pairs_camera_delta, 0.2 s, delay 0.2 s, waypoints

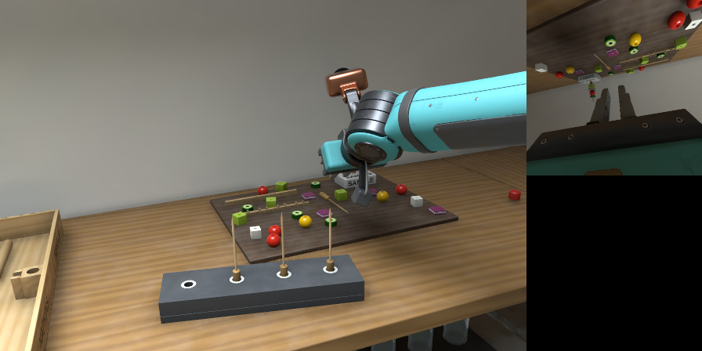R 146 -8 879, -11 28 95, -98 14 -16, 16. Base. Camera 419, -5 -95 -32

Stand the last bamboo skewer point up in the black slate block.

position x=+17 y=+13 z=+69 rotation rx=-3.3 ry=-4.5 rz=-1.2
